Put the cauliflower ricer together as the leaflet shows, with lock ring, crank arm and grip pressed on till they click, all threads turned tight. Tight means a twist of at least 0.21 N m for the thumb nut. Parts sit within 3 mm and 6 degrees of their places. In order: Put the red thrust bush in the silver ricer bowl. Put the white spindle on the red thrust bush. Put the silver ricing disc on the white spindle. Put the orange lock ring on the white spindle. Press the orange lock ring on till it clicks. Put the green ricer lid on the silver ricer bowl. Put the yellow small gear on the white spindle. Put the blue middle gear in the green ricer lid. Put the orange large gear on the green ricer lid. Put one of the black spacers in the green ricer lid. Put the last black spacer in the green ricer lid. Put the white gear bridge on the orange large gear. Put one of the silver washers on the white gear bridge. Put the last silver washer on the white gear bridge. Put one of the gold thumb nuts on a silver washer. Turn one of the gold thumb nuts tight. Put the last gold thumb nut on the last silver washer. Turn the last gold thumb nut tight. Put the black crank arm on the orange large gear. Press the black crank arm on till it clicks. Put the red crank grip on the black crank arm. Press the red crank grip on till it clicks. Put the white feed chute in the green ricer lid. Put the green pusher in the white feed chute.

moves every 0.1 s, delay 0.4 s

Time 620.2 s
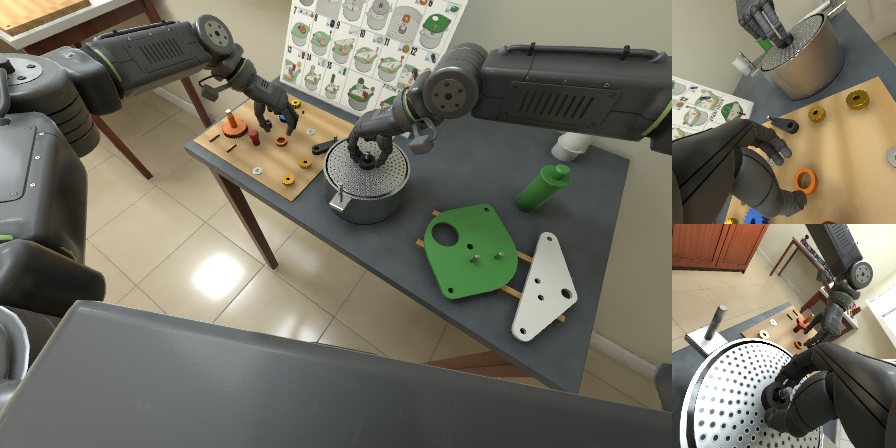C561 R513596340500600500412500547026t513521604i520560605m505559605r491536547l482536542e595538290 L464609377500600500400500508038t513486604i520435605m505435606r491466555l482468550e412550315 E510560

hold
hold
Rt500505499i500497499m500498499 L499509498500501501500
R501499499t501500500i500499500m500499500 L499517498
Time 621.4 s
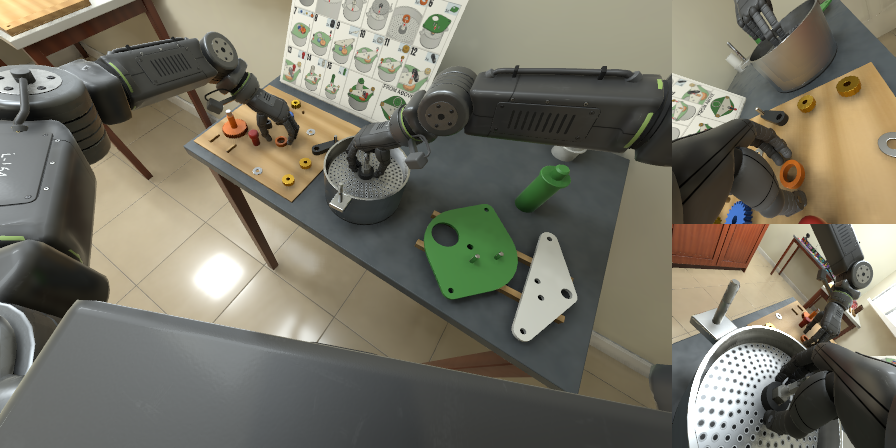C561 R514603340500600500412500547031t513518604i520563605m505562605r491536547l482536542e595540290 L464616377500600500400500509038t513486604i520435605m505435606r491466555l482468550e413553316 E510560

Rr500500503l501498503 Lt500496500i500501500m500501500
Rr500500502 Lt501492498i499501500m500502499r500500498l501499499
Rl501499502 Lt501488497i499502499m500503498l501499498
Lt501490497i499504499m500505498r500500498
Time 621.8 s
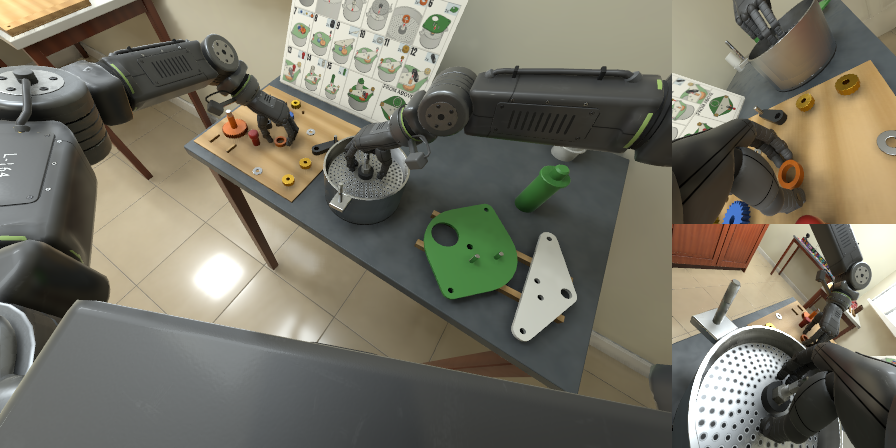C560 R514603340500600500412500547044t513511604i520568605m505568605r491535552l482534547e595540290 L463617377500600500400500509029t513482604i520440605m505441605r491466555l482468550e413553316 E510560

Rr500500501 Lt500490498i499507499m500507498r500500498l501500498
R500497499l500501501 Lr500500498l500500498
R500487499 Lr500500498
R501474498500501500500 Li500505498r500500498l500500498
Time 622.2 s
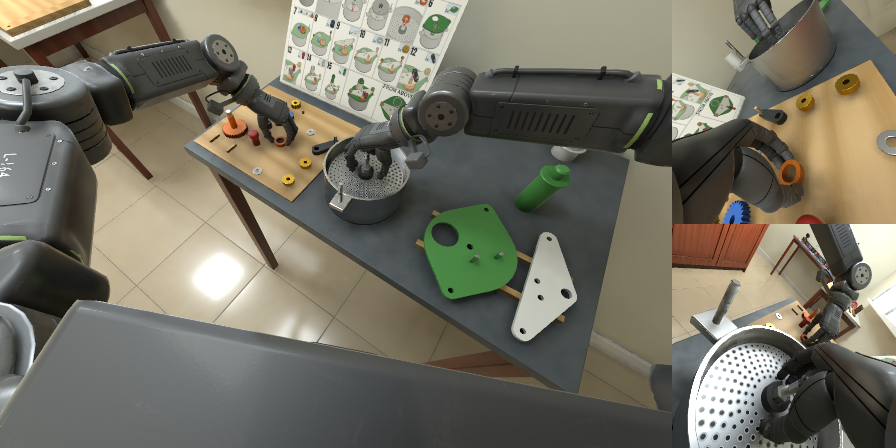C560 R514603340500600500412500547045t513511604i520568605m505568605r492534554l482532549e595540290 L463617377500600500400500509024t513478604i520441605m505441605r491466554l482467548e414553316 E510560

R504458496
R511447491499501499500t500497500i500503500m500503500e510474487 Li500504499r500500498l500499498
R524447482499501498500t500492500i500508500m500508500
R537455472499501497500t500486500i500513500m500513500 L500498498r500499498l500499498
